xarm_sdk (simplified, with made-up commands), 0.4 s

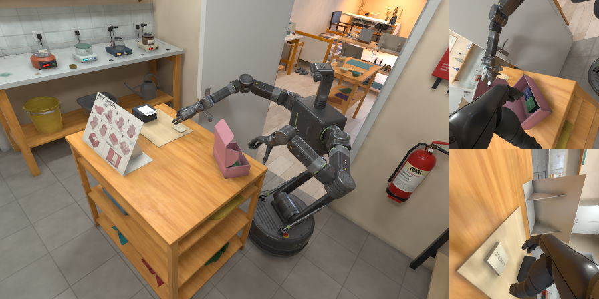R 734 -389 931, 35 -61 -71, 87 50 0, 74, tips 15 2 125, 24 92 125, 6 92 125, -10 40 66, -21 39 60. L 440 141 1022, 26 -2 -97, -1 100 -2, 96, tips 15 12 123, 21 -105 124, 4 -106 125, -12 -107 122, -28 -103 103. Base. Camera 1031 1009 1807, -33 -73 -60, -94 33 11
right.set_servo_cartesian([733.7, -389.2, 930.8, -180.0, 45.0, 120.0])
right.set_gripper_position(659)
right.move_thumb(14.8, 2.2, 124.6)
right.move_index(23.7, 91.7, 125.3)
right.move_middle(6.3, 91.5, 125.4)
right.move_ring(-9.6, 40.2, 66.1)
right.move_little(-21.0, 38.7, 59.9)
left.set_servo_cartesian([440.2, 141.1, 1022.3, -178.9, 14.9, -179.3])
left.set_gripper_position(850)
left.move_thumb(14.8, 12.3, 122.9)
left.move_index(20.6, -105.5, 124.3)
left.move_middle(3.6, -105.8, 125.2)
left.move_ring(-12.5, -106.9, 121.8)
left.move_little(-28.1, -103.1, 103.0)
base.move(0.0, 0.0, 0.0)

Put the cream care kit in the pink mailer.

right.set_servo_cartesian([733.8, -390.1, 925.6, -180.1, 39.0, 120.2])
right.set_gripper_position(662)
right.move_thumb(14.7, 1.8, 124.8)
right.move_index(23.7, 92.1, 125.3)
right.move_middle(6.2, 91.7, 125.4)
right.move_little(-20.8, 38.6, 60.0)
left.set_servo_cartesian([440.3, 141.1, 1022.2, -178.8, 14.9, -179.3])
left.set_gripper_position(846)
left.move_thumb(14.8, 12.7, 122.5)
left.move_index(20.6, -105.9, 124.1)
left.move_ring(-12.4, -107.2, 121.9)
left.move_little(-28.0, -104.0, 102.7)
